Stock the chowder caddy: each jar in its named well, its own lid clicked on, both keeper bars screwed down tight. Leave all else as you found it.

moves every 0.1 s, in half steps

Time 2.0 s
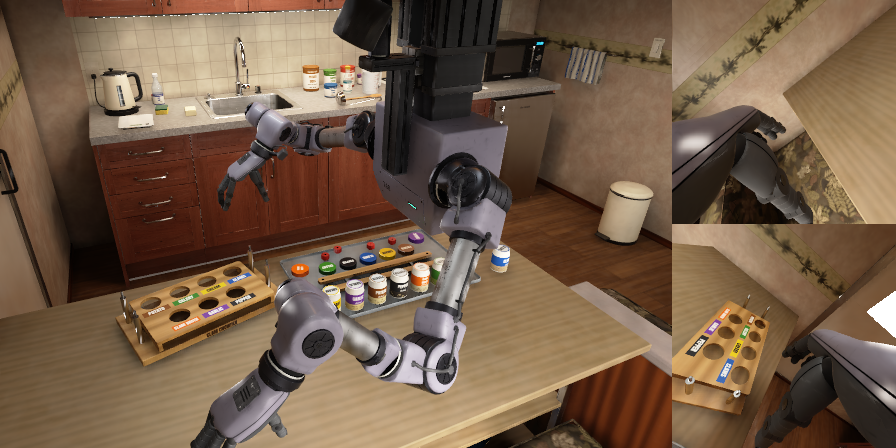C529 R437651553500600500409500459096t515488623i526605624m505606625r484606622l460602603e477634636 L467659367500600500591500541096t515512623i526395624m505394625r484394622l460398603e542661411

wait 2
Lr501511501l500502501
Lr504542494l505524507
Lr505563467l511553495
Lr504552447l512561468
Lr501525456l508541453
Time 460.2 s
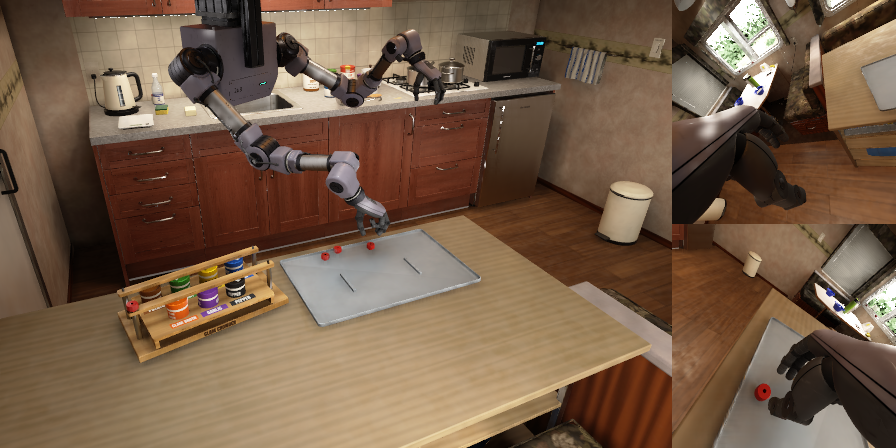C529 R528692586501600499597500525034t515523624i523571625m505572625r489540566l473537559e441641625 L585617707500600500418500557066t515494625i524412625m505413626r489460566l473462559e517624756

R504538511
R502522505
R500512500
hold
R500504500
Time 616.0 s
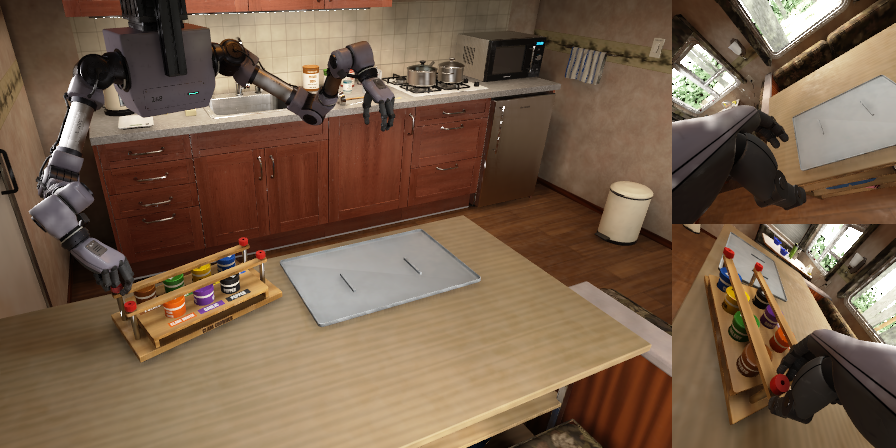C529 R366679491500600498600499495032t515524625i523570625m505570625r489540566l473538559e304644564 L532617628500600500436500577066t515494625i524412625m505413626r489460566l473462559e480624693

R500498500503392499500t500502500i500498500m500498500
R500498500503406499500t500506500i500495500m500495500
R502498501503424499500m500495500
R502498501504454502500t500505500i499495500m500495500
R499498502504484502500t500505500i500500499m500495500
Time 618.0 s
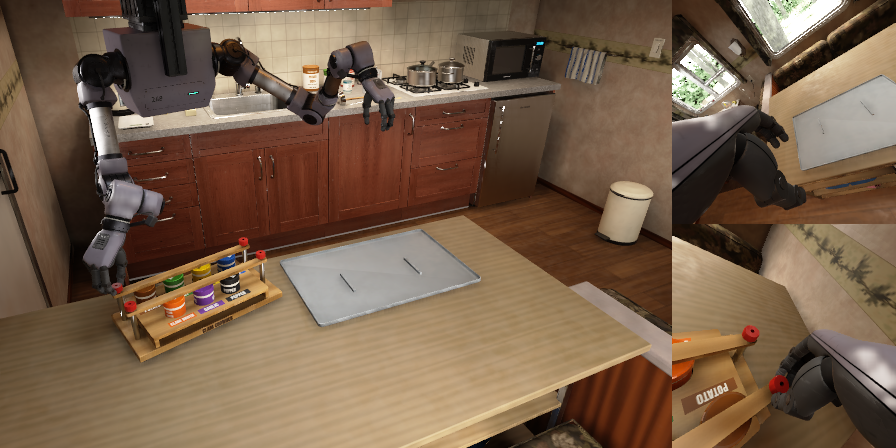C529 R366679492499600500469500405017t513529624i522563625m505559624r488541557l473539552e335656583 L532617628501600500436500577066t515494625i524412625m505413626r489460566l473462559e480624693

R504500495498610504500t504518495i499493498m500496498
R504498495498594504500t502506499i500498500m500499500
R504498495497574501500t501500500i500501500m500500499r500499501l500499501
R503498495497546501500t501500500m500500499
R502500496500518500500t502500500i500501500m500500499
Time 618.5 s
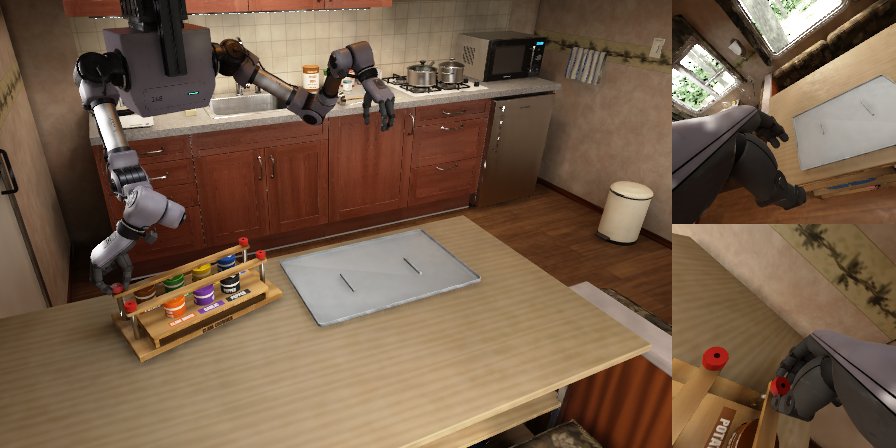C529 R366679492498600500413499451021t512527625i522563625m505562624r488541557l473538552e350648575 L532617628501600500436500577066t515494625i524412625m505413626r489460566l473462559e480624693

R501500498500480500500t502500500i500502500m500501500
R501500498500448500500t502498500i500504500m500502500
R500500500500420500500t502496499i501506500m500507500r500500502l500500502
R498500499500400500500t502496499m500508500r500499505l500499504
R498500499500392500500t501498500i500502500m500507501r500499506l500499505
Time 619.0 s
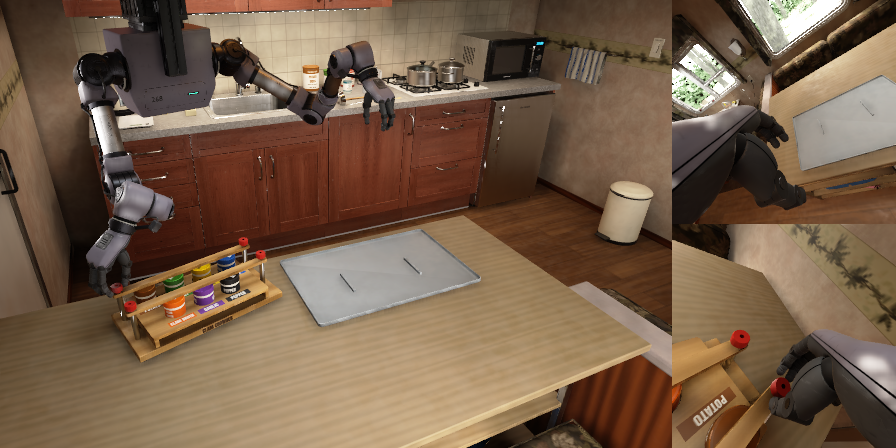C529 R366679491498600500457499410032t515523624i523570625m505569624r489540560l473538555e341654581 L532617628500600500436500577066t515494625i524412625m505413626r489460566l473462559e480624693

R500500500500388500500t501500500m500502501r500499506l500499505
R500500500499390497500r500500504
R499500502499392497500t500501500
R499500502501388498500
R500498500501390498500i500501500r500500501
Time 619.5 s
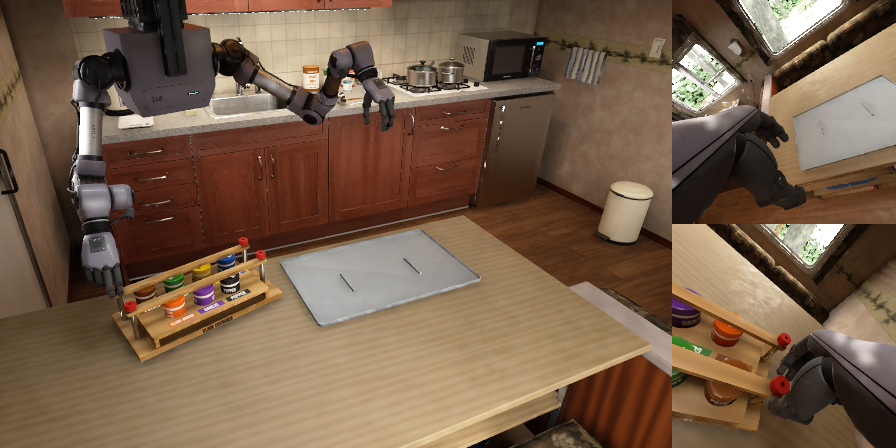C529 R366679491499600498551499414031t515523624i522569625m505570625r489540565l473537559e315656580 L532617628500600500436500577066t515494625i524412625m505413626r489460566l473462559e480624693

R500498500501390498500
R498500499501390498500
R499500497503390499500
R499498497503390499500
R501498498504388497500
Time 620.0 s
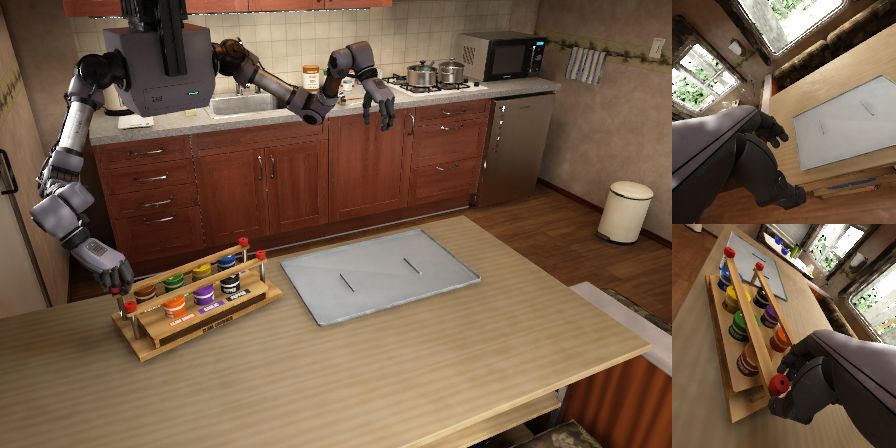C529 R366679491500600498600500495032t515523624i523570625m505570625r489540566l473537559e304644564 L532617628500600500436500577066t515494625i524412625m505413626r489460566l473462559e480624693

R500498500504392497500t500501500i500499500m500498500
R502496501503408499500t500505500i500496500m500495500
R501498503502426501500t500508500i499492500
R501500503502456501500i499491500m500495500
R500498500502480501500i500501500m500495500
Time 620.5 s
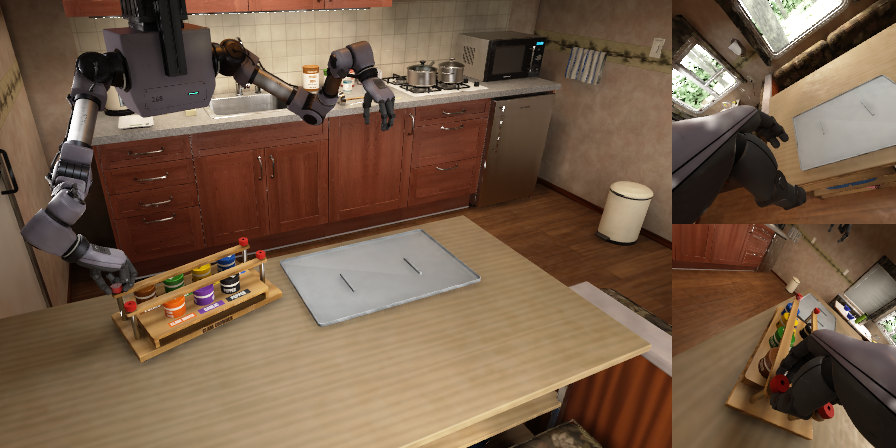C529 R366679491502600499583499556021t515529625i522565626m505564625r489540566l473537559e321635551 L532617628501600500436500577066t515494625i524412625m505413626r489460566l473462559e480624693

R498500499502494501500t500499500m500495500
R498500499t501511497i499493498m500496498r500500499
Rt502520493i499487497m500492496r500500497l500500498
Rt501514496i499490498m500495497
R500500500500506500500t502517494i499490497m500493496r500500497l500500497
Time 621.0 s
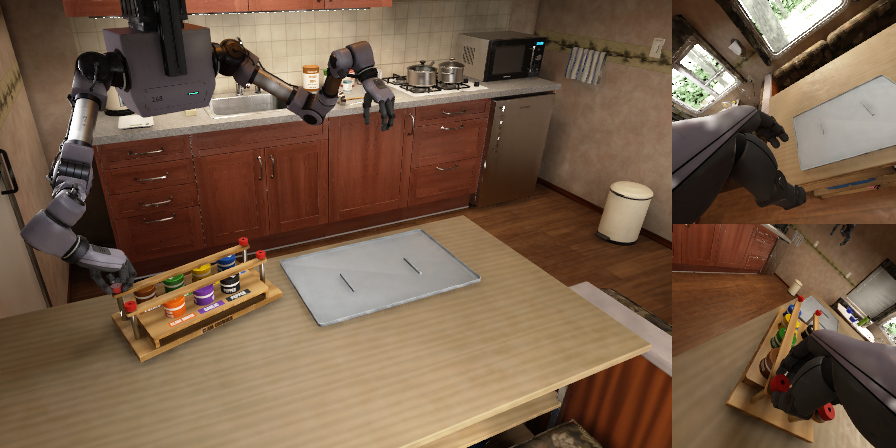C529 R366679491502600500582499557018t514531624i522565625m505562625r489540564l473537558e323634550 L532617628501600500436500577066t515494625i524412625m505413626r489460566l473462559e480624693

R500500500500526500500t503520493i499488496m500491496r500500497
R500500500500554500500l500500498
R500500500499580502500r500500497l500500498
R500500500500600500500i499488497r500500497l500500498
R500500500500608500500t504523492i499486496m500490496l500501498
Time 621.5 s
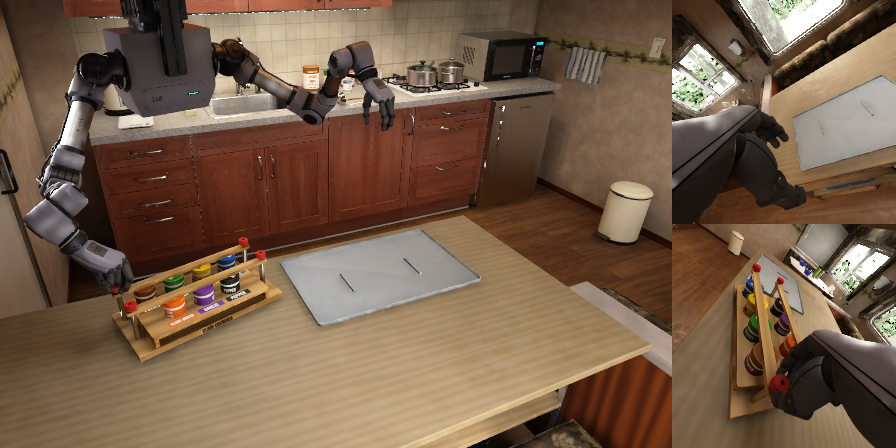C529 R366679491500600499600500498017t514531624i522565625m505562624r489540559l473537554e308641559 L532617628500600500436500577066t515494625i524412625m505413626r489460566l473462559e480624693

R500500500498612499500t504526490i499485495m500489495r500501497l500501498
R502500501498612499500t504529488i499483494m500488494l500501498
R502500501498612499500m500489495
R503500499498610499500t504528488i499484495r500501499l500501499
R504500497500612500500t504528489i499485495m500490496r500502499
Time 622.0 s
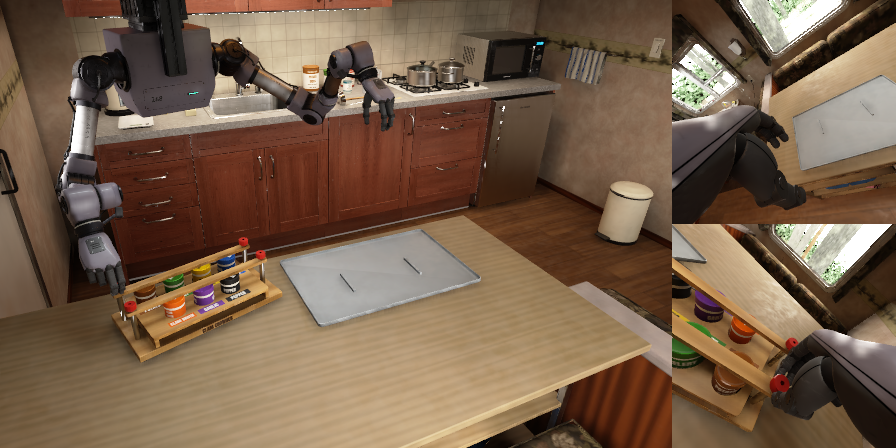C529 R366679492500600499554499416017t514531624i522564625m505561624r488541556l473539552e309653577 L532617628500600500436500577066t515494625i524412625m505413626r489460566l473462559e480624693

R504500497500612500500
R502500496499612502500t505527490i499487496m500492496l500501499
R502500496499612502500t505526490i499488496
R504500497501612503500t505524491m500493497
R503500495501610503500t505524492i499489497
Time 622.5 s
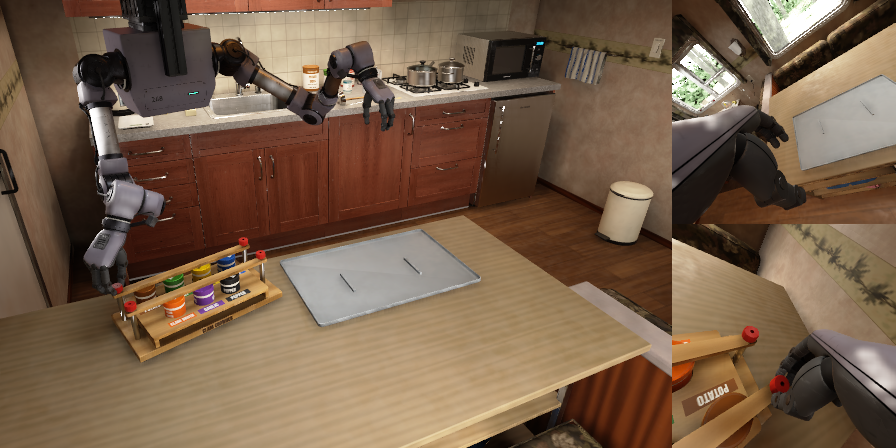C529 R366679492500600499459499409017t513530624i522563625m505560624r488543556l472540551e335656583 L532617628501600500436500577066t515494625i524412625m505413626r489460566l473462559e480624693

R503500495501606503500t504518494i499492497m500496498
R503500495501594503500t502507498i500498499m500499499
R502500496501576503500t501501500i500501500m500501500
R502498496501544503500t501500500i500502500
Rm500501500
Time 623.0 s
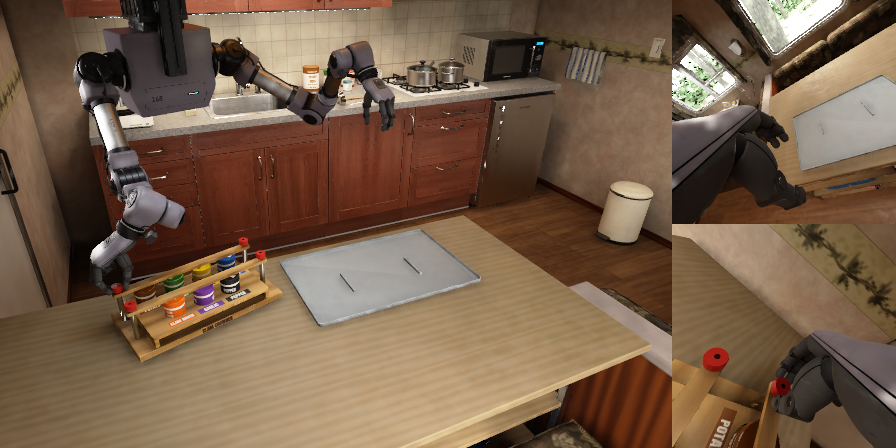C529 R366679491499600499413499451022t512526624i522563625m505562624r488543556l472540551e350648575 L532617628501600500436500577066t515494625i524412625m505413626r489460566l473462559e480624693

R501500498502480501500t502501500i500502500m500501500
R500502500502448501500t502499500i500504501m500503500
R499502502502418501500t503496499i501506500m500507500r500499503l500499503
R499502502502402501500t503497499i500504500r500499505l501498505
R499500502502390501500t502498500m500505501r500499505l501498506
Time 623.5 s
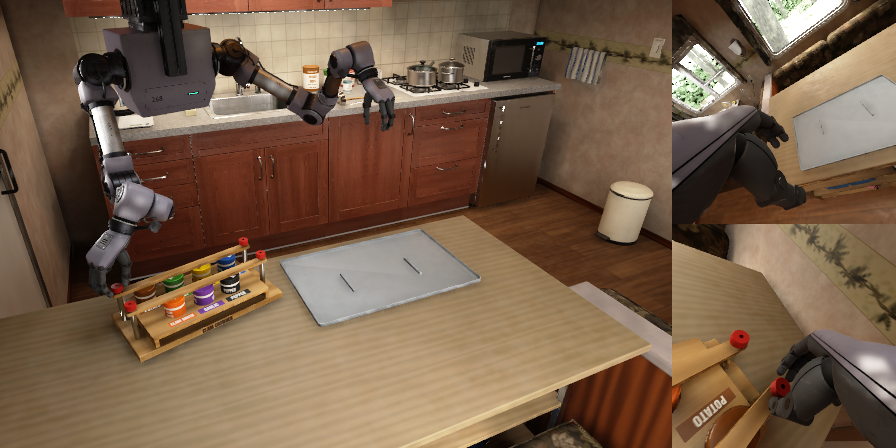C529 R366679491498600499456499410031t515523624i522569625m505569624r488542559l473538554e341654581 L532617628500600500436500577066t515494625i524412625m505413626r489460566l473462559e480624693

R500500500500388500500t500500501r500499506l500499505
R500500500500390500500i500501501r500499505l500500504
R500502500501388498500r500499504
R500502500501388498500t500501500
R500500500501386498500r500499501
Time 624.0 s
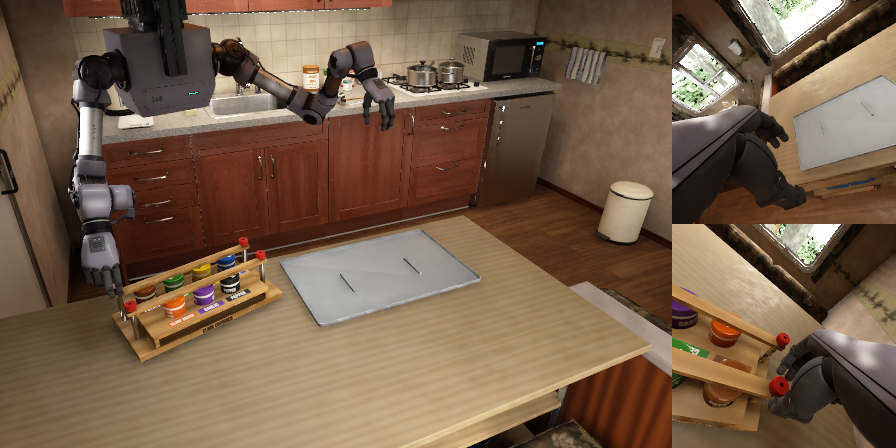C529 R366679491499600498541499409032t515523625i523570626m505570625r489541565l473538559e316656580 L532617628500600500436500577066t515494625i524412625m505413626r489460566l473462559e480624693

R499500502503386499500
R500500500503390499500
R500500500503390499500
R498498499504390497500
R498498499504388497500
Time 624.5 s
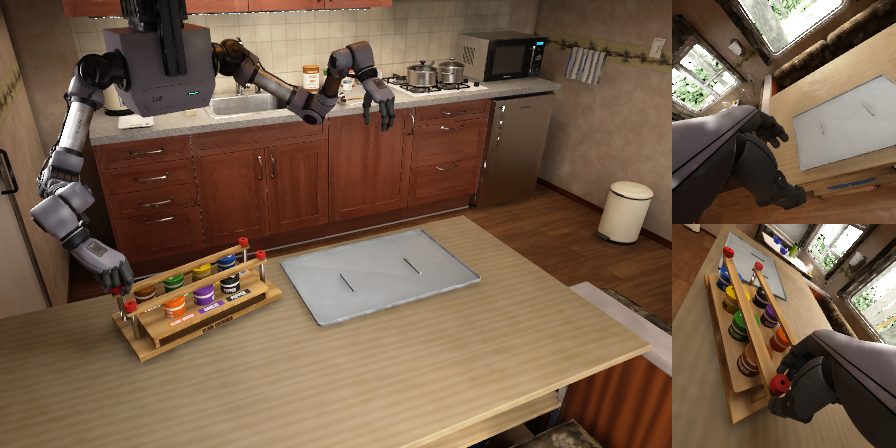C529 R366680491500600498600500494032t515523625i523570626m505570625r489540566l473538559e304644564 L532617628500600500436500577066t515494625i524412625m505413626r489460566l473462559e480624693

R501498498503390499500t500503500i500496500m500498500
R502498501503406499500t500506500i499493500m500495500
R504496502503424499500m500495500
R499498502502456501500t500506500i500497499m500495500
Rt500505500m500495500
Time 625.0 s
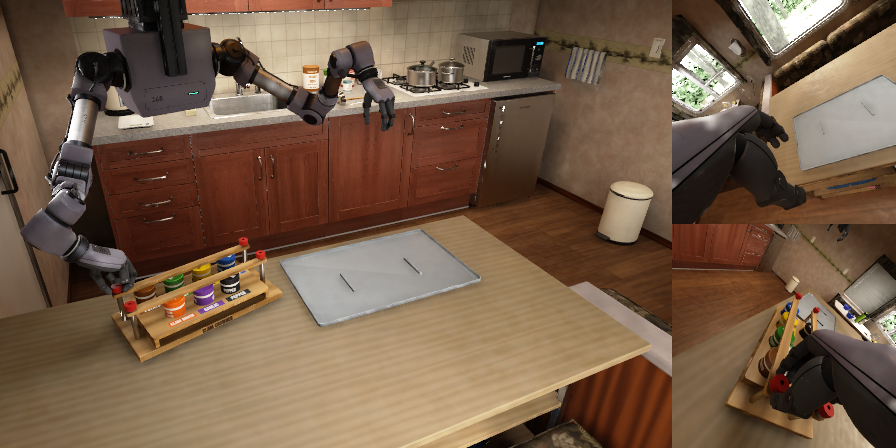C529 R366679491502600499584499554022t515529625i522566626m505565625r489540566l473538559e321635551 L532617628501600500436500577066t515494625i524412625m505413626r489460566l473462559e480624693

R499500502502518501500t500501499i500495499m500499500
R500500500502552501500t501511496i499489497m500495497r500500499l500500499
R497502501500582500500t502520492i499485496m500492495r500500497l500500497
R498502499500600500500t503523492i499485496m500491496
R499500502500610500500t504526490i499483495m500490496r500500497
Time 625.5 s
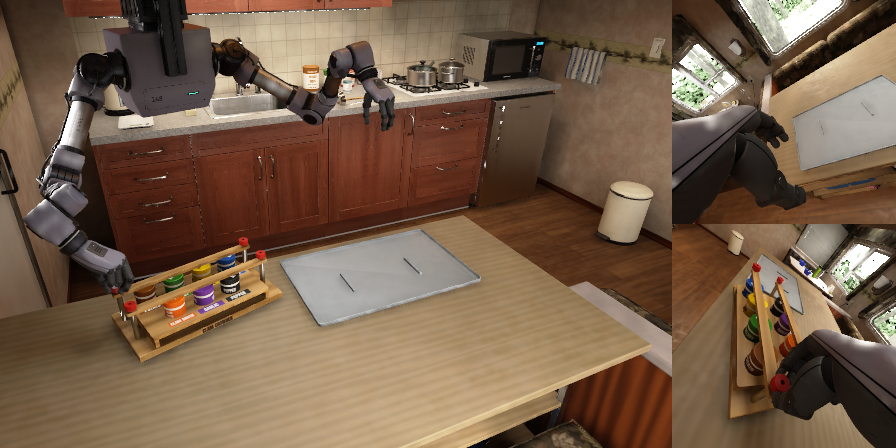C529 R366680491500600499600500498017t514531624i522565626m505562624r489540563l473538556e308641559 L532617628500600500436500577066t515494625i524412625m505413626r489460566l473462559e480624693

R500500500498610499500t505528488i498481493m500489495r500500497l500500498
R502500501498612499500l500500498
R502500501499612497500t505528489i499482494m500490496r500500497l500500498
R503500499498612499500t505527489i499483494m500491496r500501497l500501498
R503500499498610499500
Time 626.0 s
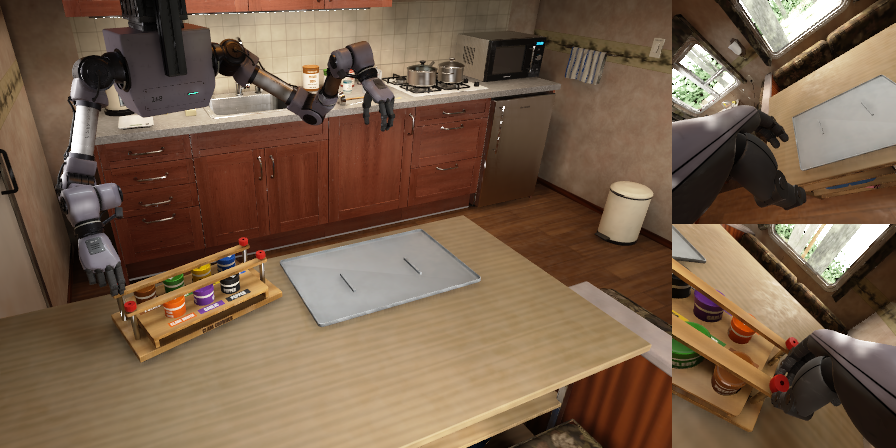C529 R366680492500600499554499416017t514530624i522563626m505560624r489540559l473538554e309653577 L532617628500600500436500577066t515494625i524412625m505413626r489460566l473462559e480624693

R503500499499610502500t505525490i499485495m500493497r500501498l500501498
R504500497499614502500t505524491i499486495m500494497r500501498l500501498
R504500497499612502500i499487496m500495498
R504500497499612502500t505524492r500501499
R504500497499610502500r500502499l500501499
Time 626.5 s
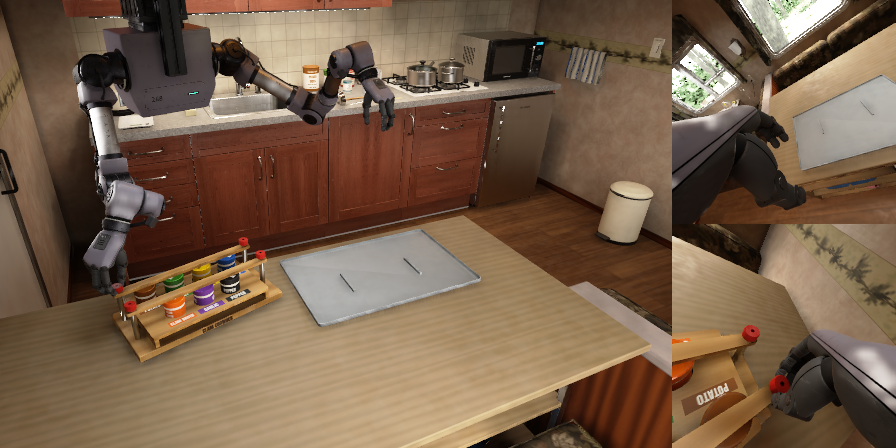C529 R366680492499600500460500409017t513529624i522563625m505560624r488542556l472540551e335656583 L532617628501600500436500577066t515494625i524412625m505413626r489460566l473462559e480624693

R504500495499608502500t504519494i499491497m500496498r500501500
R504498495499594502500t502507498i500497499m500499499
R503498495499574502500t501500500i500501500m500501500r500499501l500499501
R502498496499546502500t501499500i500501500
R502498496499516502500t502500500i500501500r500499500
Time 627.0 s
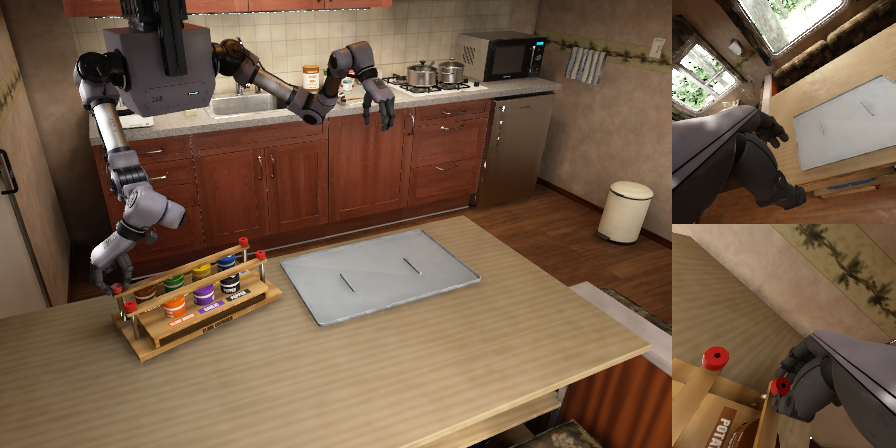C529 R366679492499600500413499451021t512527624i522563625m505562624r488542557l472539552e350648575 L532617628501600500436500577066t515494625i524412625m505413626r489460566l473462559e480624693

R501500498500480500500t502500500i500502500m500501500
R501500498500448500500t502499500i500504500m500503500
R500502500500420500500t502496500i501506500m500507500r500499503l500499502
R500502500500400500500t502496500m500507501r500499505l500499504
R497500501500392500500t501498500r500499505l500498505
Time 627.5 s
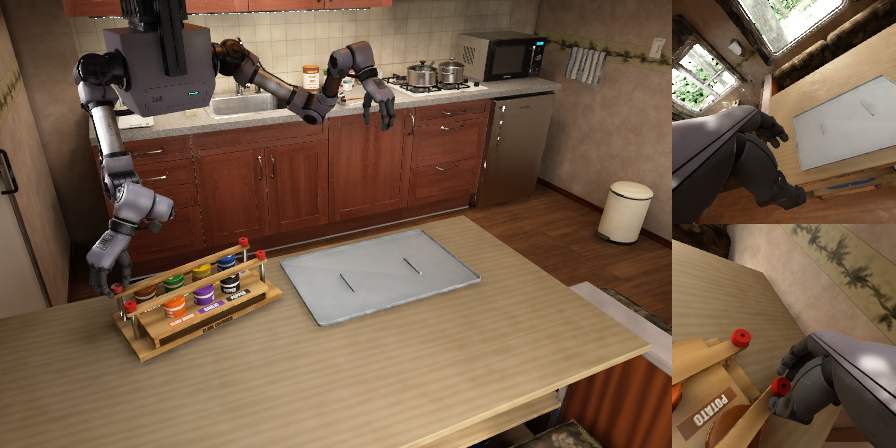C529 R366680491499600500448499415030t514523624i522569625m505568624r488541559l473538554e341654581 L532617628500600500436500577066t515494625i524412625m505413626r489460566l473462559e480624693

R497498501500390500500r500499506l500499505
R500500500500392500500t500501500r500499505
R500500500501388498500r500500504l500500502
R500500500501388498500l500500501
R500498500501390498500l500500501
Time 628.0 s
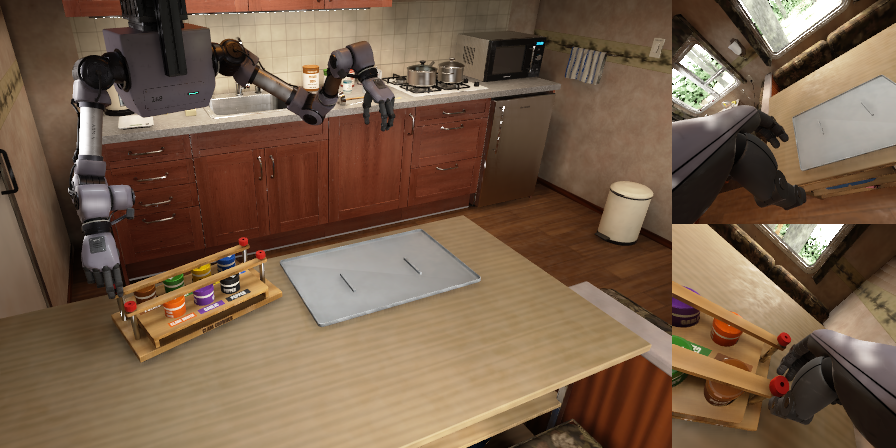C529 R366680491498600498543499410032t515523624i523570625m505570625r489540566l473537559e316656580 L532617628500600500436500577066t515494625i524412625m505413626r489460566l473462559e480624693

R500500500502390496500
R498500499502390496500
R498498499503390499500
R500498500503390499500
R501498498504390497500
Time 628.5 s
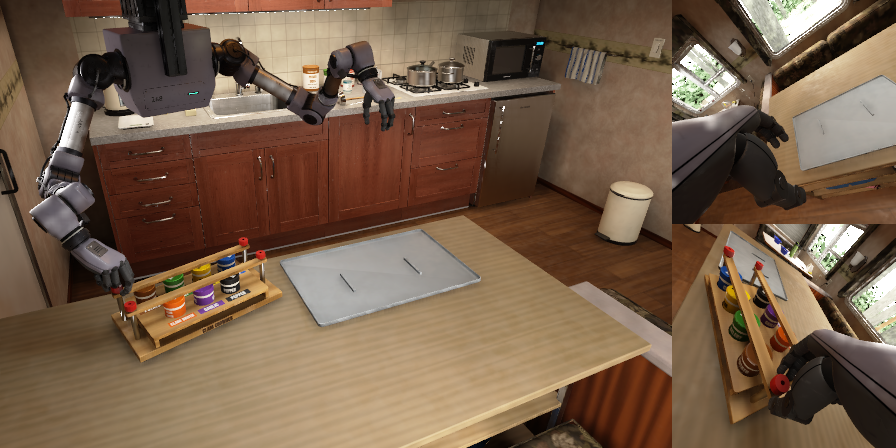C529 R366680491500600498600500494032t515523624i523570625m505570625r489540566l473537559e305644564 L532617628501600500436500577066t515494625i524412625m505413626r489460566l473462559e480624693

R500498500504392497500t500502500i500498500m500499500
R502496501503404499500t500505500i500495500m500495500
R502498501503426499500t500508500i499494500m500492500
R499498502502456501500t500504500m500495500
R500498500502480501500t500504500i500499500m500495500
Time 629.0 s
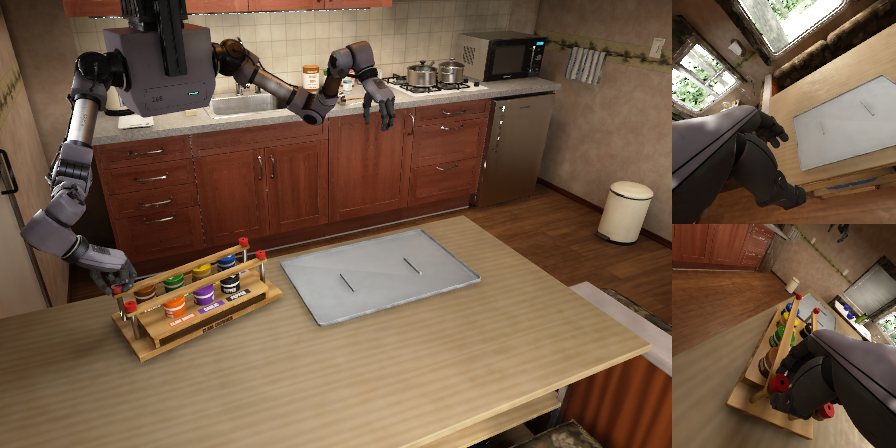C529 R366679491502600499584499555021t515529624i522566626m505564625r489540566l473537559e321634551 L532617628501600500436500577066t515494625i524412625m505413626r489460566l473462559e480624693

R499500502t500504499i500496499m500498499
Rt502516495i499490497m500493497r500500498l500500498
Rt503526490i499485495m500489494r500500497
Rt503520493i499488496m500491496l500500497
R500500500500502500500t503523491i499486495m500489495r500500497
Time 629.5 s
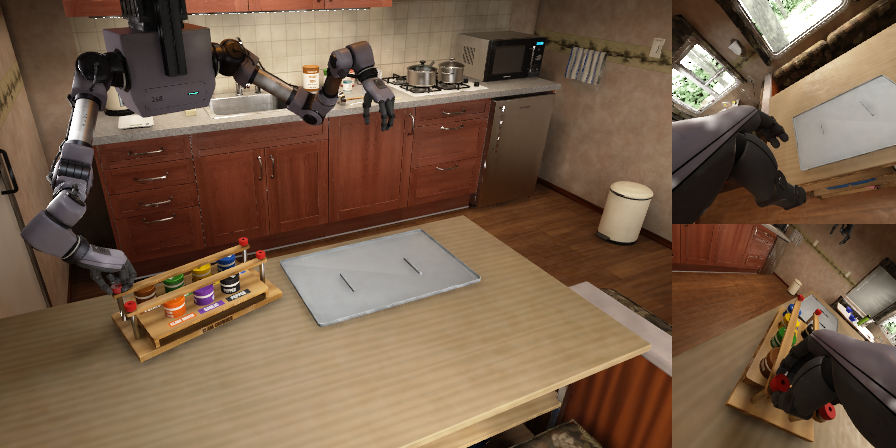C529 R366680491502600500583499556017t514531624i522565625m505562624r489540563l473538557e322634551 L532617628501600500436500577066t515494625i524412625m505413626r489460566l473462559e480624693

R500500500500522500500t504526489i499485495m500488495r500500497l500500498
R500500500500546500500t504524490i499486495m500489495l500500498
R499500502500568500500t503519494i499489497m500493497r500500497l500500498
R500500500500584500500t504522492i499487496m500491496l500500498
R500500500500592500500t504525491i499486496m500490496r500501497l500501498
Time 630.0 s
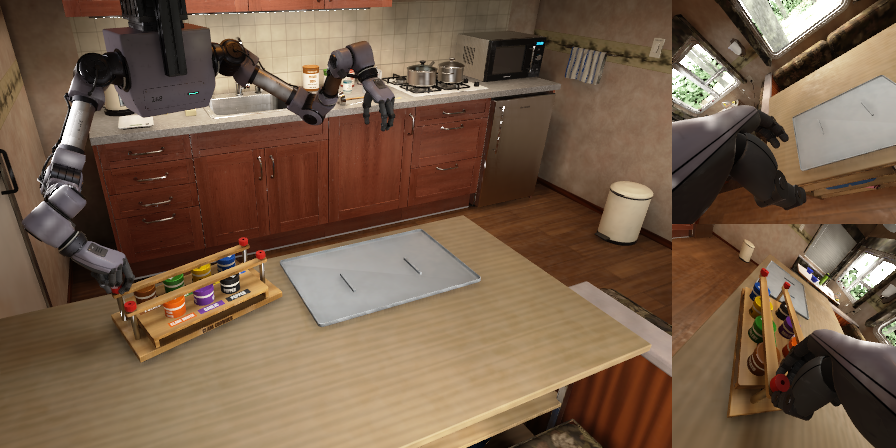C529 R366680491501600499600499507017t515531624i522565625m505561624r489540559l473538554e310640558 L532617628500600500436500577066t515494625i524412625m505413626r489460566l473462559e480624693

R500500500498590499500t504527489i499484495m500488495l500501498
R502500501498578499500t504527489m500489495r500501498l500501498
R502500501499562497500i499485495r500501498
R503498499501536498500t504526489l500501499
R503498499500514500500
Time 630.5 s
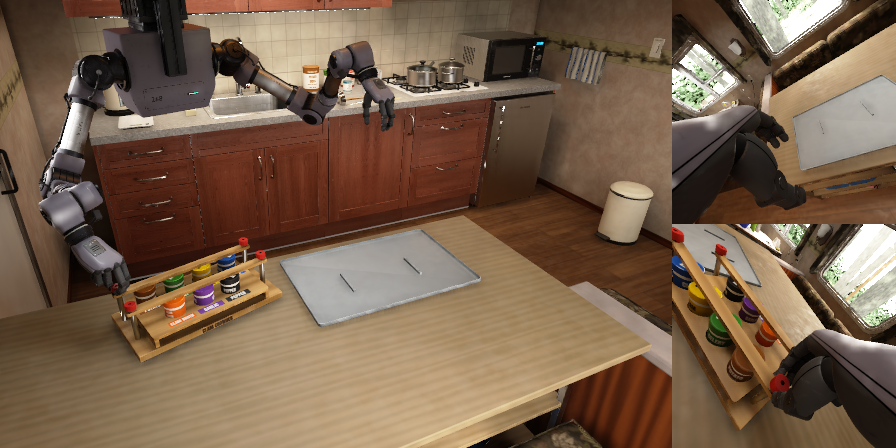C529 R366680492501600498590498456017t514531624i522564625m505561624r488542556l473539552e302647569 L532617628500600500436500577066t515494625i524412625m505413626r489460566l473462559e480624693

Rt505525490i499486495m500490496r500501500l500501499
hold
hold
R503500499500540500500t505530488i499485495m500489495l500501500
R503500499500576500500t505531487i499484495
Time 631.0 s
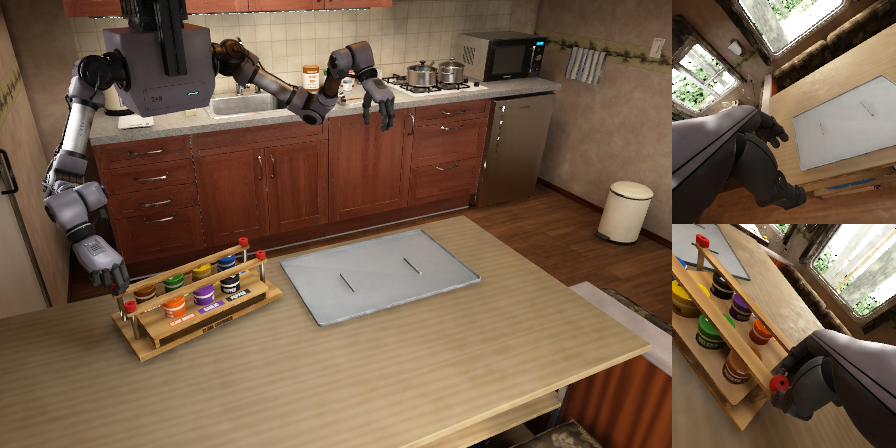C529 R366680492500600498580499440016t515531624i522564625m505560624r488543556l472540551e303649571 L532617628500600500436500577066t515494625i524412625m505413626r489460566l473462559e480624693

R502500501500564500500
Ri499484494
R500500500
hold
hold
R501500498502542501500
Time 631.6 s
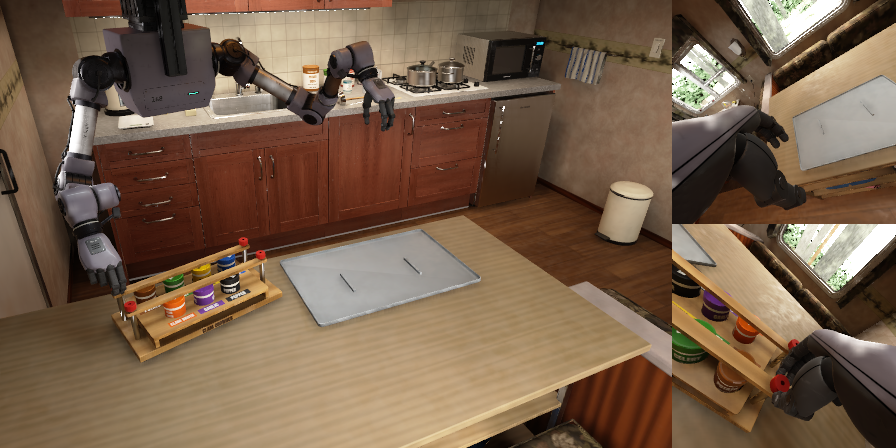C529 R366680492500600498567498426016t514531624i522564625m505561624r488543556l472541551e307653576 L532617628500600500436500577066t515494625i524412625m505413626r489460566l473462559e480624693

R501500498500578500500
R502500501500564500500
R501500498499526502500t508531486
R501500498
hold
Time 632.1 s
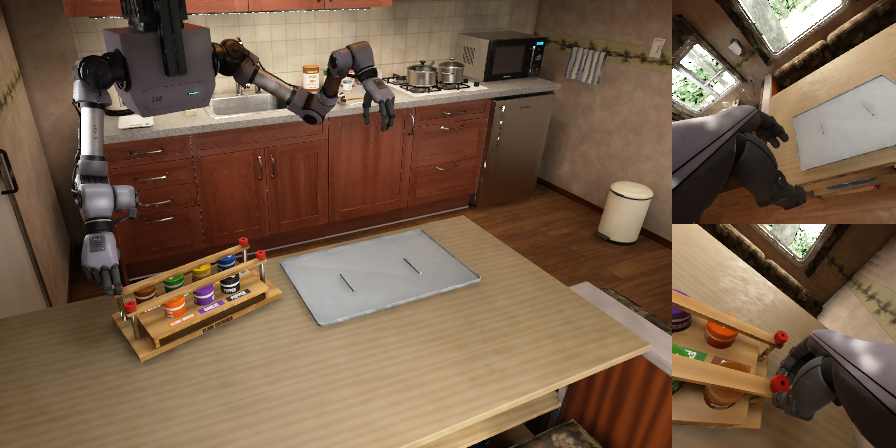C529 R366680492499600498534499406016t513531624i522563625m505561624r488543556l472541551e317657581 L532617628501600500436500577066t515494625i524412625m505413626r489460566l473462559e480624693

hold
R501500498500542500500
R501500498500578500500
R503498499500566500500
hold
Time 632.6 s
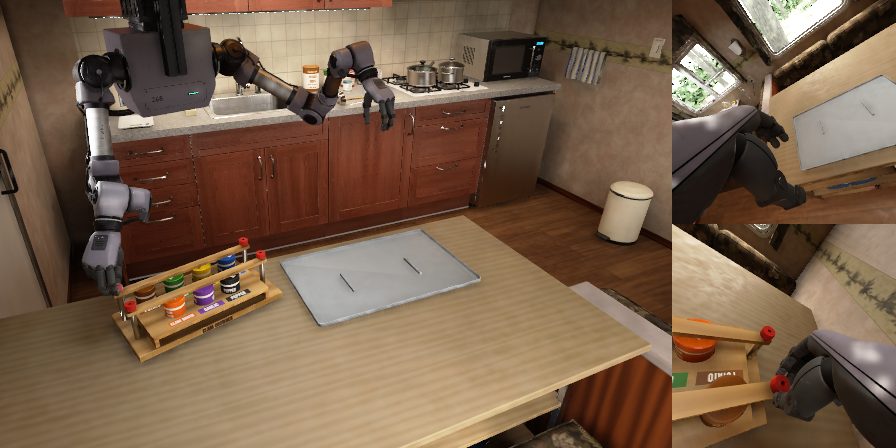C529 R366680492499600499500499400016t512531623i522563625m505561624r488543556l472541551e327658584 L532617628501600500436500577066t515494625i524412625m505413626r489460566l473462559e480624693

hold
Rt511531486m500488494
hold
hold
R501500498500520500500
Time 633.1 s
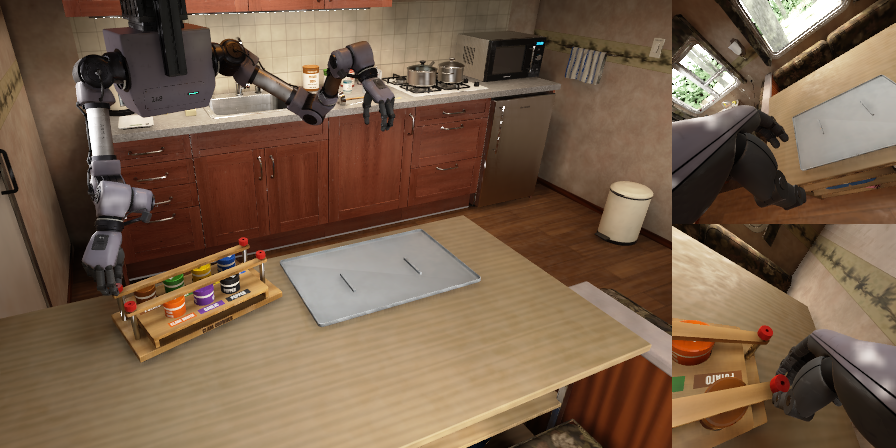C529 R366680492499600499498499400017t513531623i522563625m505561624r488543556l472541551e328658584 L532617628500600500436500577066t515494625i524412625m505413626r489460566l473462559e480624693

R501498498500536500500
R501498498500530500500
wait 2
Rt508524491i499488496m500491496
Rt503508498i500496499m500497499
Rt500499500i500501500m500501500
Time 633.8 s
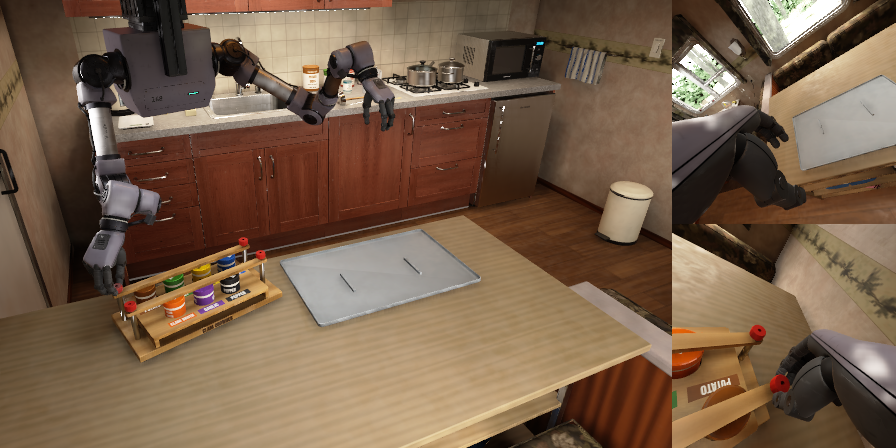C529 R366680492499600499482499402017t512530624i522564625m505561624r488543556l472541551e332657584 L532617628500600500436500577066t515494625i524412625m505413626r489460566l473462559e480624693

hold
Rt501500500i500501500m500501500
R501500498500502500500t501500500i500501500m500501500
Rt501498500i500503500m500503500
Rt502494500i501507500m500507500r500499503l500499502
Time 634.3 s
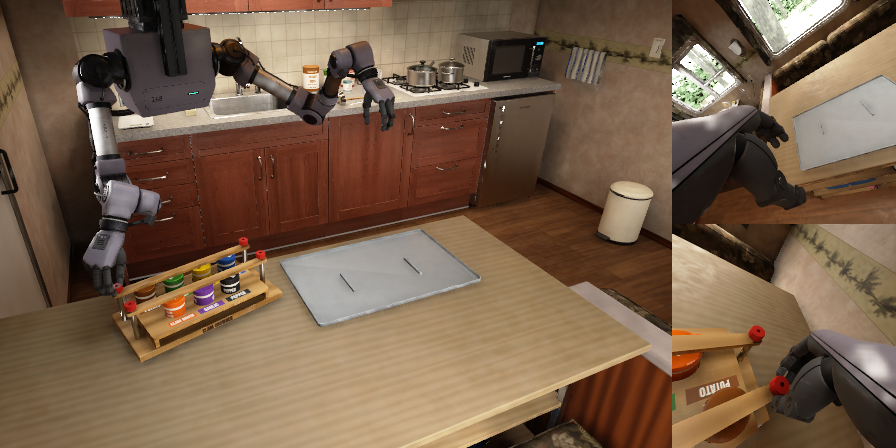C529 R366680492499600499481499402024t512526624i522567625m505564625r488543556l472541551e332657584 L532617628500600500436500577066t515494625i524412625m505413626r489460566l473462559e480624693

Rt503493500m500507500r500498506l501498505
Rt503495500i500503500r500497507l501497505
Rt502499500r500498506l500498506
Rr500499504
R500496500t500499500i500503500m500503500l500500503
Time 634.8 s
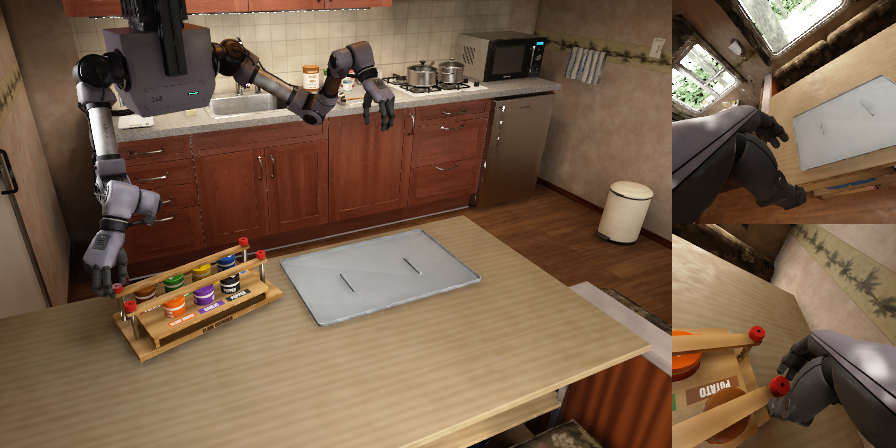C529 R366680492499600499480499402035t515521624i523571625m505570625r489540564l473537558e333657584 L532617628500600500436500577066t515494625i524412625m505413626r489460566l473462559e480624693

R500478500t500495500i501506500m500507500r500500502
R499456502t500491500i501509500m500510500
R497428507t500489500i501511500m500511500
R494412517t500488500i501511500m500511500
R487412536t500490500i501509500m500509500
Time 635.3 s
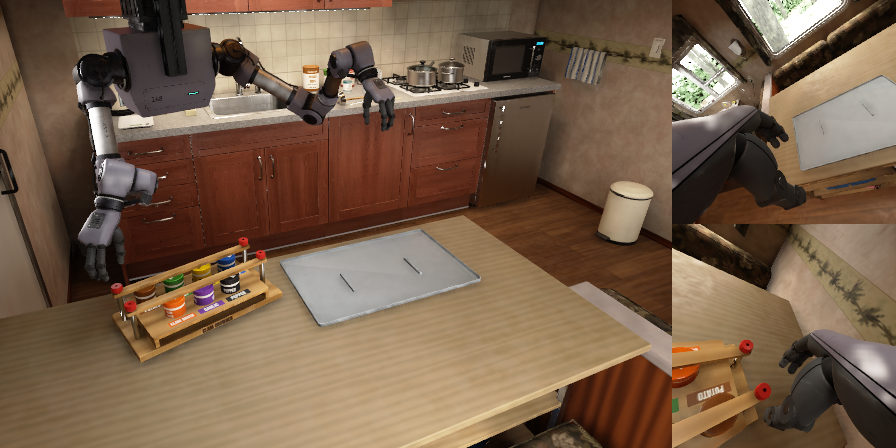C529 R365664494499600498480498402062t515509624i524585625m505585625r489540566l473538559e334656581 L532617628500600500436500577066t515494625i524412625m505413626r489460566l473462559e480624693

R481426551
R481452551
R486472535
R493488519
hold
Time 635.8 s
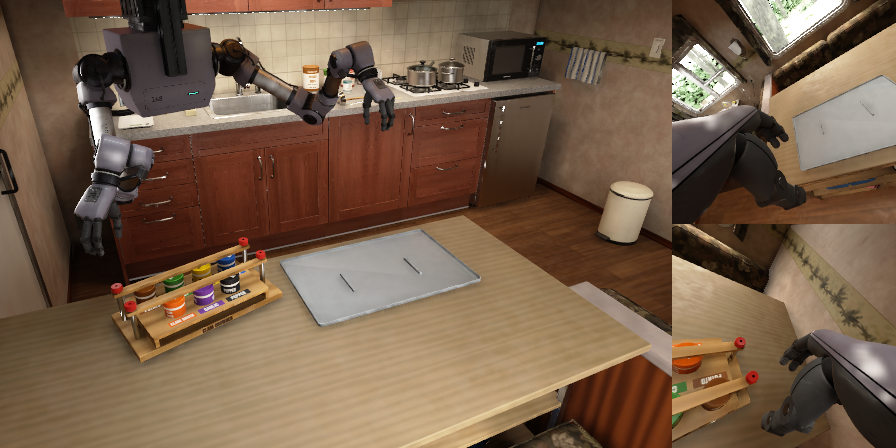C529 R362654503499600498480498402070t515504624i524589625m505589625r489540566l473538559e334656583 L532617628500600500436500577066t515494625i524412625m505413626r489460566l473462559e480624693

hold
hold
hold
R499500502
hold
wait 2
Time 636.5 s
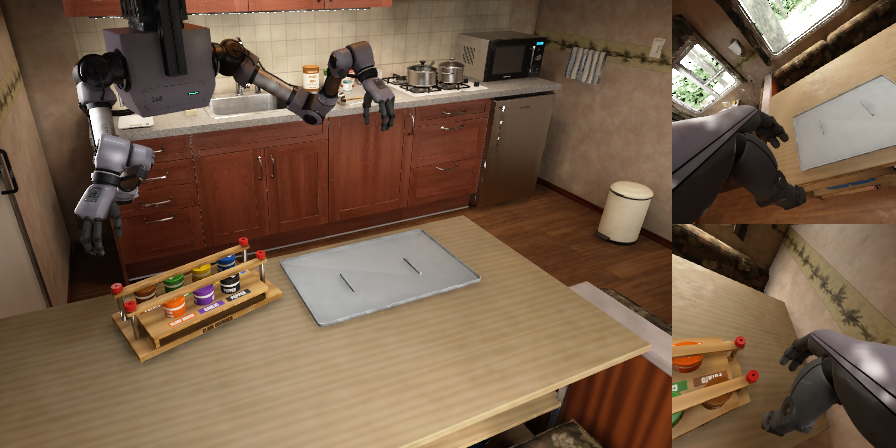C529 R362654504499600499480499402070t515504624i524589625m505589625r489540566l473538559e334656583 L532617628501600500436500577066t515494625i524412625m505413626r489460566l473462559e480624693

hold
hold
hold
hold
hold
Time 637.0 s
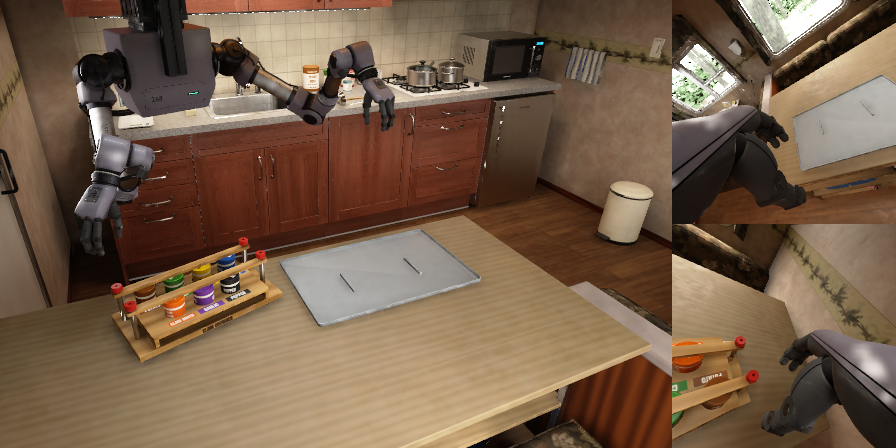C529 R362654504499600499480499402070t515504624i524589625m505589625r489540566l473538559e334656583 L532617628500600500436500577066t515494625i524412625m505413626r489460566l473462559e480624693

done
